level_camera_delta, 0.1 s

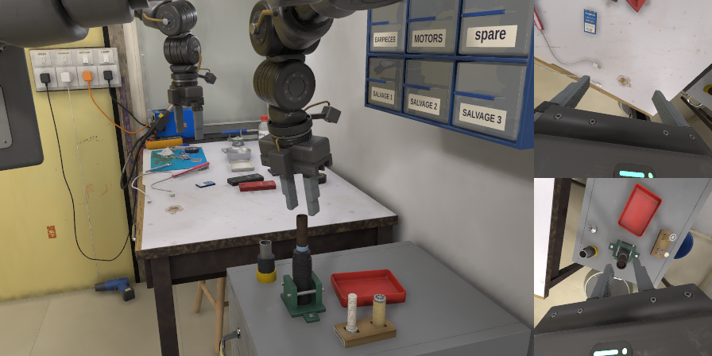R 52 264 707, 14 98 15, 74 0 -67, 34. L -213 222 1170, 0 100 0, 55 0 -83, 110. Base. Camera 460, -1 29 96, 100 3 0

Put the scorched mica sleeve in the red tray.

R498524502500499500500 L500500500 B500500500
